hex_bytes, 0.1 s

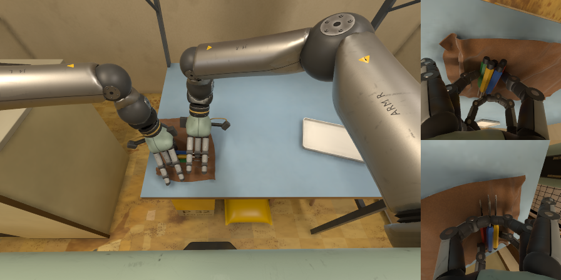R -42 555 327, -6 90 -44, 2 -44 -90, 0, tips 0 -9 129, 23 91 139, 0 5 130, -23 83 142. L -119 554 326, 26 96 3, -13 1 99, 38, tips 0 28 144, 23 -98 133, 0 -27 146, -23 -96 135. Base. Camera 576, 0 82 57, 100 0 0

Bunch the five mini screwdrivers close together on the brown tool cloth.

800800800800800800FFF800800800800800800800815800800800800800800800800800800B85800800800800800800800800800800800800800800800
